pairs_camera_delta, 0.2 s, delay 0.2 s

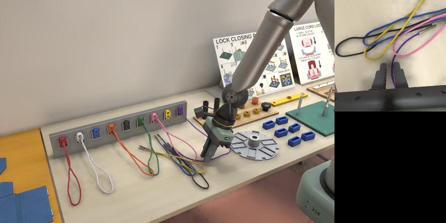R 125 145 928, -33 86 38, -27 -47 84, 15. Camera 606, 0 -87 -49

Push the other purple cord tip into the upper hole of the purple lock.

position x=+0 y=+9 z=+5 rotation rx=+0.0 ry=+0.1 rz=+0.0
